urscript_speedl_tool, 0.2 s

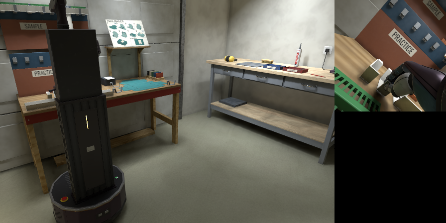R -928 520 1755, -29 88 38, -53 -48 70, 0, tips 13 35 103, 20 44 106, 5 45 105, -8 34 52, -17 34 47. Base. Camera 1301, 0 36 93, 100 -1 0

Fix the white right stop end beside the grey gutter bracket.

speedl(in_tool([0.001, 0.030, -0.048, 0.00, 0.00, 0.00]), a=5)
rq_move(254)
set_thumb([-0.002, -0.005, 0.005])
set_index([0.000, 0.000, 0.000])
set_middle([0.000, 0.000, 0.000])
set_ring([-0.005, 0.000, -0.005])
set_little([-0.002, -0.004, -0.005])
set_base([0.000, 0.000, 0.00])
